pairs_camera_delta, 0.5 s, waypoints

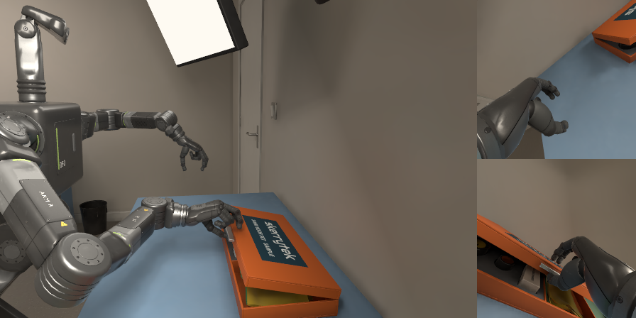R -17 198 903, 69 68 24, 70 -71 -3, 28, tips 15 24 125, 24 67 125, 7 67 125, -10 40 66, -22 39 60. L -188 37 1341, 0 98 19, -99 3 -15, 57, tips 15 -11 124, 24 -83 126, 7 -83 125, -10 -40 66, -22 -39 60. Base. Camera 1267, 0 -98 -19

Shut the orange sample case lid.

R: position x=-10 y=+42 z=+8 rotation rx=+0.9 ry=+0.8 rz=-4.5 grip=-3 thumb thumb_x=+0 thumb_y=+4 thumb_z=+0 index index_x=+0 index_y=+1 index_z=+0 middle middle_x=+0 middle_y=+0 middle_z=+1 ring ring_x=+0 ring_y=+0 ring_z=+0 little little_x=+0 little_y=+0 little_z=+0 | L: position x=+0 y=+0 z=+0 rotation rx=+0.0 ry=+0.0 rz=+0.1 index index_x=+0 index_y=+0 index_z=+0 middle middle_x=+0 middle_y=+0 middle_z=+0 ring ring_x=+0 ring_y=+0 ring_z=+0 little little_x=+0 little_y=+0 little_z=+0 | base forward=+0 left=+0 turn_left=+0.0
